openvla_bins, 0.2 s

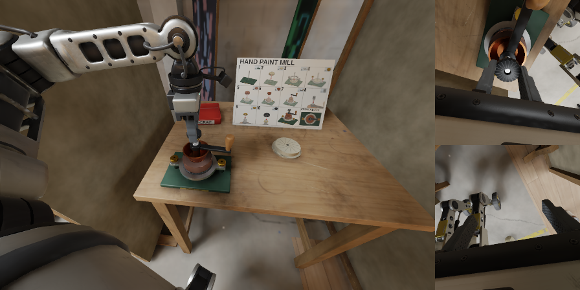R 441 214 146, 0 74 67, 91 28 -31, 110. L -64 -33 395, 0 74 67, 3 67 -74, 36. Base. Head 25 42. Camera 412, 0 -74 -67

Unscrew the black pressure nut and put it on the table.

128 128 128 128 128 128 255 128 128 128 128 60 66 56 128 128 128 128 128
